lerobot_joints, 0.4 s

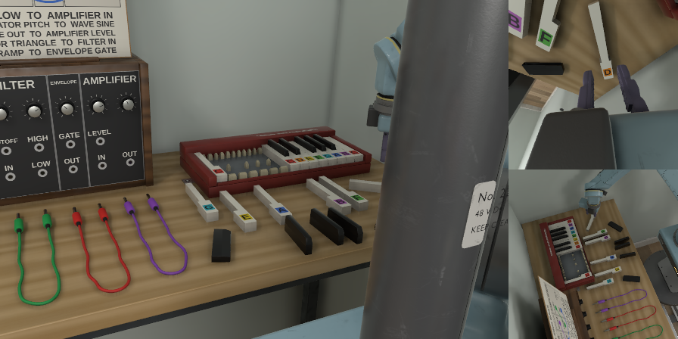R joints 55 42 34 103 -47 52 -68, 497 -274 88, 0 -1 -100, 76 -65 1, 32. Torso joints 494. Camera -220 361 415, 84 -41 -37, -42 -91 4
{"j1.pos": 55.5, "j2.pos": 42.2, "j3.pos": 34.3, "j4.pos": 102.7, "j5.pos": -46.5, "j6.pos": 52.4, "j7.pos": -67.7, "grip.pos": 44, "t1.pos": 494.4}

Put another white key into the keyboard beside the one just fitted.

{"j1.pos": 58.5, "j2.pos": 46.2, "j3.pos": 32.6, "j4.pos": 102.6, "j5.pos": -48.4, "j6.pos": 48.4, "j7.pos": -72.4, "grip.pos": 44, "t1.pos": 494.5}
